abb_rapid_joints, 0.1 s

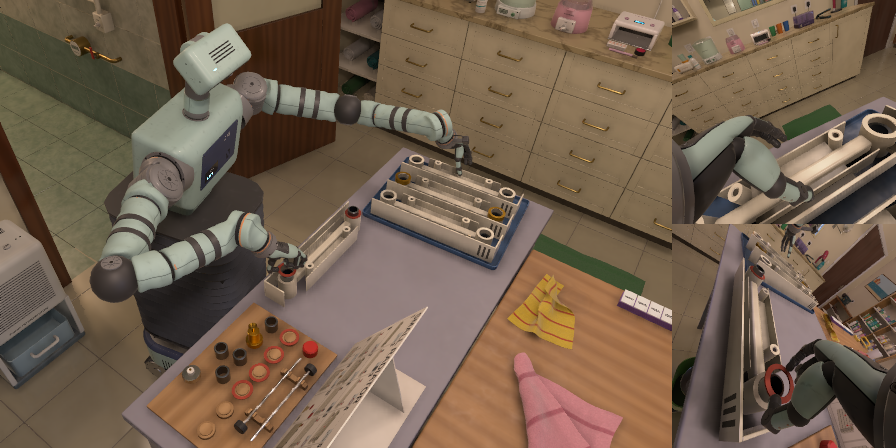R joints 58 91 -46 140 87 -62 55, 418 -211 923, 0 0 -100, 82 57 0, 24, tips 13 14 91, 13 65 91, 5 37 53. L joints 78 43 -35 49 58 -99 133, 746 380 932, 41 -17 -90, -16 -98 11, 66, tips 13 0 104, 18 -79 105, 3 -79 105. Torso joints 184. Base. Camera 821 -1034 1968, -23 68 -69, 93 36 4
T_ROB_R: MoveAbsJ [58.1,91.5,-45.7,139.8,86.9,-62.4,55.0], vmax, fine, tool0;
T_ROB_R: g_MoveTo 24.3;
T_ROB_R: Set_thumb [13.3,14.1,90.6];
T_ROB_R: Set_index [13.3,64.6,91.4];
T_ROB_R: Set_middle [5.1,37.5,53.2];
T_ROB_L: MoveAbsJ [78.2,43.1,-34.7,49.0,57.8,-98.8,132.7], vmax, fine, tool0;
T_ROB_L: g_MoveTo 65.8;
T_ROB_L: Set_thumb [12.9,-0.3,104.4];
T_ROB_L: Set_index [17.9,-78.7,105.3];
T_ROB_L: Set_middle [3.5,-78.7,104.9];
Set_torso [184.4];
Set_base [0.0,0.0,0.0];

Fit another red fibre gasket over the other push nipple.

T_ROB_R: MoveAbsJ [57.9,91.7,-45.6,139.7,86.9,-62.0,54.6], vmax, fine, tool0;
T_ROB_R: g_MoveTo 9.2;
T_ROB_R: Set_thumb [13.9,21.8,88.7];
T_ROB_R: Set_index [14.3,56.3,88.4];
T_ROB_R: Set_middle [5.1,37.5,53.1];
T_ROB_L: g_MoveTo 66.1;
T_ROB_L: Set_thumb [13.0,0.0,104.3];
T_ROB_L: Set_index [17.6,-78.3,105.7];
T_ROB_L: Set_middle [3.5,-78.5,104.7];
